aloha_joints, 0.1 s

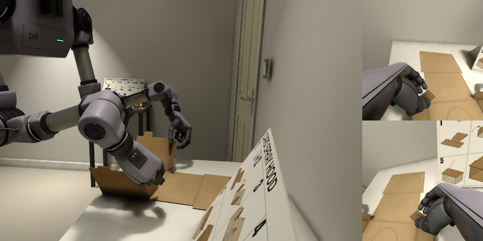R joints 6 0 103 28 -82 33, 488 -145 101, -16 69 -70, 92 -15 -36, 18, tips 15 30 124, 22 63 125, 5 63 125, -12 42 61, -27 39 54. L joints 6 0 103 28 -82 32, 488 149 102, -17 -69 -71, -92 -14 36, 19, tips 15 -29 124, 22 -64 125, 5 -62 125, -11 -41 62, -27 -38 55. Torso joints 696. Base. Camera 707 -772 385, -21 96 -20, 98 22 3
[0.112, 0.002, 1.803, 0.487, -1.436, 0.566, 0.20, 0.015, -0.029, 0.124, 0.022, -0.064, 0.125, 0.005, -0.062, 0.125, -0.011, -0.041, 0.062, -0.027, -0.038, 0.055, 0.109, -0.009, 1.801, 0.482, -1.431, 0.572, 0.19, 0.015, 0.030, 0.124, 0.022, 0.063, 0.125, 0.005, 0.063, 0.125, -0.012, 0.042, 0.061, -0.027, 0.039, 0.054, 0.696, 0.000, 0.000, 0.000]

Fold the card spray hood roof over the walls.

[0.118, 0.023, 1.814, 0.506, -1.449, 0.578, 0.20, 0.015, -0.029, 0.124, 0.022, -0.064, 0.125, 0.005, -0.063, 0.125, -0.012, -0.040, 0.065, -0.027, -0.037, 0.059, 0.118, 0.009, 1.810, 0.497, -1.445, 0.584, 0.19, 0.015, 0.030, 0.124, 0.021, 0.063, 0.125, 0.005, 0.064, 0.125, -0.012, 0.041, 0.066, -0.027, 0.038, 0.058, 0.696, 0.000, 0.000, 0.000]
